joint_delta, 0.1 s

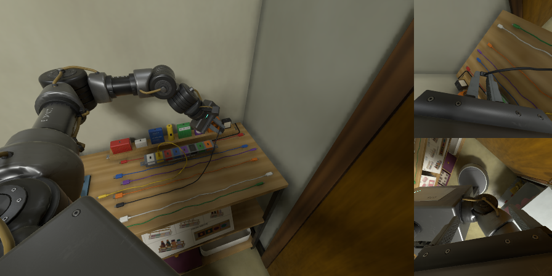R joints 24 145 48 129 -70 96 156, 136 -266 547, -12 8 -99, 18 -98 -10, 110. L joints 88 61 -91 106 -47 -6 30, 608 317 176, 52 -40 -76, -80 8 -59, 16. Torso joints 706. Base. Head 34 42. Camera 119 47 629, 62 42 -67, 56 -83 0

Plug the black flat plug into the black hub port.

L495531520476450536688484 B500500500
